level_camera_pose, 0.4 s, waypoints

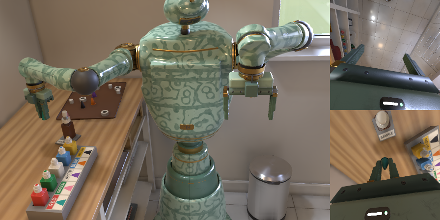R -543 695 1247, 0 100 0, 89 0 -46, 20. L 201 506 849, 0 100 0, 99 0 -12, 110. Base. Camera 1746, -3 49 87, 100 6 0
R364674562500600500589500454020 L550627462500600500599500488110 B500500500

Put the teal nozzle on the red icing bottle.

R371674526500600499590500457016 L550626462
